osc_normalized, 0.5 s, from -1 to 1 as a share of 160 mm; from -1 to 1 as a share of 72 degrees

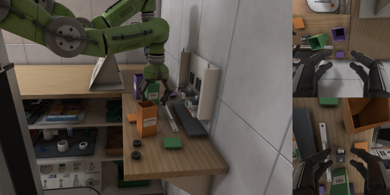R 472 12 83, 1 -2 -100, -100 1 -1, 46, tips 18 -31 147, 18 31 147, -18 31 146, -18 -31 147. L 487 254 214, 11 0 -99, 1 100 0, 46, tips 18 31 147, 18 -31 147, -18 -31 147, -18 31 147. Base. Camera 344 -684 404, 12 91 -40, 99 -12 2

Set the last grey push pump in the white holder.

[-0.010, -0.073, -0.039, -0.013, -0.004, 0.000, 0.27, 0.000, 0.000, 0.000, 0.000, 0.000, 0.000, 0.000, 0.000, 0.000, 0.000, 0.000, 0.000, -0.001, 0.000, 0.000, 0.000, 0.000, 0.000, 0.26, 0.000, 0.000, 0.000, 0.000, 0.000, 0.000, 0.000, 0.000, 0.000, 0.000, 0.000, 0.000, 0.000, 0.000, 0.000]
